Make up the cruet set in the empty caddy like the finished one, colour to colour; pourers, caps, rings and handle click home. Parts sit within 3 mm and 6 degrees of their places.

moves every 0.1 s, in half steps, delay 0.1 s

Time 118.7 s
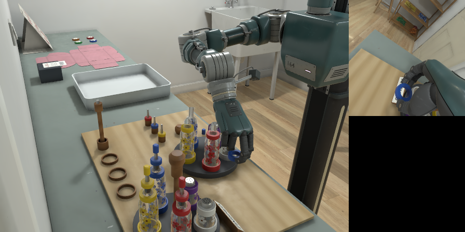C528 R540613419500600499537500407032t515522624i524569626m506570625r491540558l479540553e517575522

R460462596502488500500r499501499l500501499
R460462594500488498500
R462462594502488500500
R460464596502488500500r500502499e494490582
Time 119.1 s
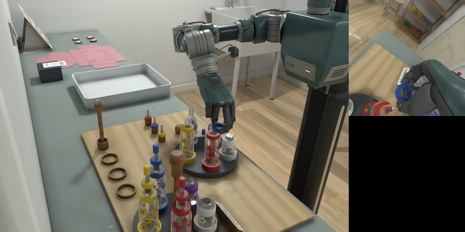C528 R531604440500600499544499410032t515522624i524569626m506570625r490541556l478541551e512573541

R460464594502488500500e498488582
R460468594502490500500e502490581
R460482596502490500500e507502576
R462502594502488500500e511508577
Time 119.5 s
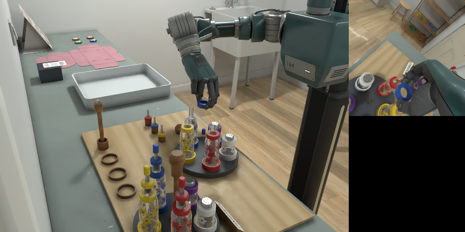C528 R523598458500600499551500414032t515522624i524569626m506570625r490543556l478542551e512571558

R472530570502488498500
R483550544502490500500
R493550519
R499540506500498500500
